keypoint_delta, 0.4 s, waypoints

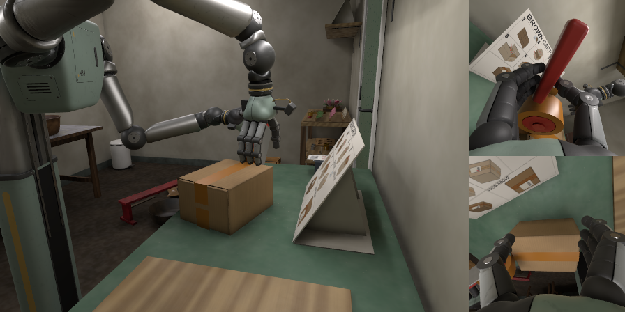R 71 198 782, 5 100 8, -60 10 -79, 110, tips 0 -65 145, 23 62 146, 0 63 146, -23 63 147. L 100 171 1098, 79 2 -61, -34 -82 -46, 18, tips 0 18 144, 23 -11 145, 0 -18 147, -23 -25 148. Base. Camera 427, -1 26 97, 100 3 0

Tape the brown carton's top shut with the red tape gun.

R500500500503500503498501496t500500500i500500500m500501500r500500500 L490477495503519505497486497t500475488i500503499m500516494r500530489 B500500500
